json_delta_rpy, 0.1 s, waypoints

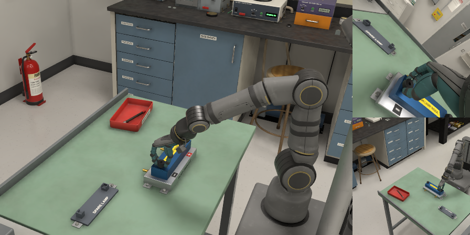R 454 81 82, -1 1 -100, 100 -10 -1, 17, tips 13 26 104, 19 56 105, 3 55 105. Base. Camera 43 1015 842, 32 -80 -50, -92 -40 5

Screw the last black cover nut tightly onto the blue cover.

{"arm": {"position": {"x": 1.7, "y": -2.1, "z": 0.3}, "rotation": {"roll": -0.7, "pitch": -0.6, "yaw": -45.8}, "grip": 0.04, "thumb": {"thumb_x": 1.3, "thumb_y": 14.4, "thumb_z": -4.6}, "index": {"index_x": -1.9, "index_y": -13.0, "index_z": -4.0}, "middle": {"middle_x": 0.3, "middle_y": -4.4, "middle_z": -1.8}}, "base": {"forward": 0.0, "left": 0.1, "turn_left": 0.0}}
